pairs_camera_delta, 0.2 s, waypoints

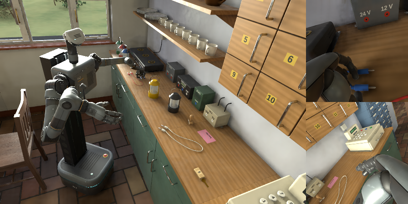R -206 42 1032, 57 0 82, 68 57 -46, 96, tips 17 -13 122, 29 106 124, 6 107 125, -18 107 121. L -127 -255 2099, 13 94 32, -75 31 -59, 13, tips 18 -26 107, 26 -66 108, 6 -44 75, -13 -40 67. Base. Camera 1892, 7 -82 -57

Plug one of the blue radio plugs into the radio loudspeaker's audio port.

R: position x=+1 y=+0 z=+1 rotation rx=+0.0 ry=+0.0 rz=+0.1 | L: position x=-1 y=+6 z=+3 rotation rx=-0.3 ry=-0.3 rz=+0.5 grip=+1 thumb thumb_x=+0 thumb_y=+1 thumb_z=+0 index index_x=+0 index_y=-1 index_z=+1 middle middle_x=+0 middle_y=+0 middle_z=+1 ring ring_x=+0 ring_y=+0 ring_z=+1 | base forward=+0 left=+0 turn_left=+0.0
